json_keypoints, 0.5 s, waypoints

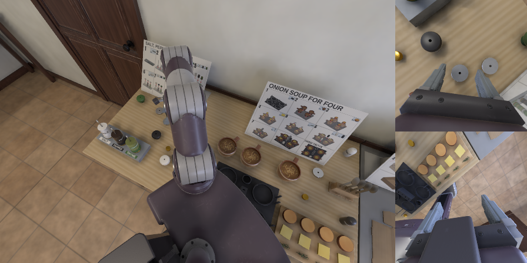R 240 -331 1174, 0 -1 -100, 0 -100 1, 94. L 143 603 917, -39 16 -91, 38 93 0, 70. Base. Head 55 60. Camera -21 57 1690, 29 41 -87, 82 -57 0
{"right": {"points": [239.5, -329.5, 1293.9, 239.6, -273.8, 1173.3, 239.6, -387.8, 1174.5]}, "left": {"points": [189.8, 584.5, 1025.4, 160.1, 645.1, 916.5, 126.1, 561.9, 916.6]}, "base": [0.0, 0.0, 0.000], "head": [0.961, 1.047]}

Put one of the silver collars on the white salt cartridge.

{"right": {"points": [239.5, -329.8, 1293.8, 239.5, -274.0, 1173.2, 239.6, -388.0, 1174.3]}, "left": {"points": [188.8, 585.0, 988.9, 159.8, 646.1, 880.1, 125.5, 563.0, 879.7]}, "base": [0.0, -0.1, -0.001], "head": [0.959, 1.046]}
